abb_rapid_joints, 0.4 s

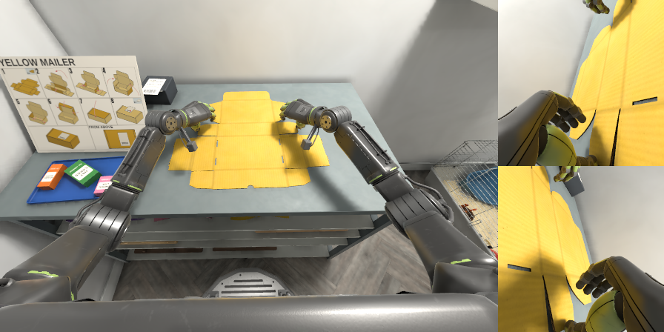R joints 44 29 -39 76 51 -39 -37, 674 -176 33, 53 -6 -84, 56 78 29, 46, tips 14 16 124, 21 77 125, 4 77 125, -12 78 122, -28 80 110. L joints 39 20 -25 76 43 -46 -43, 674 159 30, 53 6 -85, -57 76 -30, 48, tips 13 -15 124, 21 -77 125, 4 -78 125, -12 -78 122, -27 -80 110. Torso joints 376. Base. Head -1 54. Camera 97 -2 535, 59 -1 -81, -2 -100 0
T_ROB_R: MoveAbsJ [43.9,29.1,-38.5,76.1,51.0,-39.2,-37.4], vmax, fine, tool0;
T_ROB_R: g_MoveTo 46.1;
T_ROB_R: Set_thumb [13.7,15.8,124.2];
T_ROB_R: Set_index [20.9,77.0,125.4];
T_ROB_R: Set_middle [4.1,76.8,125.3];
T_ROB_R: Set_ring [-12.4,78.3,121.7];
T_ROB_R: Set_little [-27.6,79.8,109.5];
T_ROB_L: MoveAbsJ [38.7,19.8,-25.3,76.3,43.0,-45.7,-42.6], vmax, fine, tool0;
T_ROB_L: g_MoveTo 47.6;
T_ROB_L: Set_thumb [13.3,-14.9,124.5];
T_ROB_L: Set_index [21.0,-77.3,125.4];
T_ROB_L: Set_middle [4.1,-77.6,125.2];
T_ROB_L: Set_ring [-12.4,-77.9,121.7];
T_ROB_L: Set_little [-27.3,-79.9,109.6];
Set_torso [376.0];
Set_base [0.0,0.0,0.0];
Set_head [-1.1,53.7];

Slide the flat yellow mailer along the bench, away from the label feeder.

T_ROB_R: MoveAbsJ [34.6,34.6,-35.9,93.0,43.1,-42.4,-25.8], vmax, fine, tool0;
T_ROB_R: g_MoveTo 31.2;
T_ROB_R: Set_thumb [21.6,27.8,122.2];
T_ROB_R: Set_index [20.9,77.8,125.5];
T_ROB_R: Set_middle [4.1,77.0,125.4];
T_ROB_R: Set_little [-27.6,79.6,109.6];
T_ROB_L: MoveAbsJ [29.2,23.5,-23.6,92.6,38.1,-49.7,-34.6], vmax, fine, tool0;
T_ROB_L: g_MoveTo 32.0;
T_ROB_L: Set_thumb [21.3,-27.9,122.5];
T_ROB_L: Set_index [20.9,-77.5,125.9];
T_ROB_L: Set_middle [4.1,-77.9,125.2];
T_ROB_L: Set_ring [-12.4,-77.7,121.7];
T_ROB_L: Set_little [-27.2,-80.2,109.6];
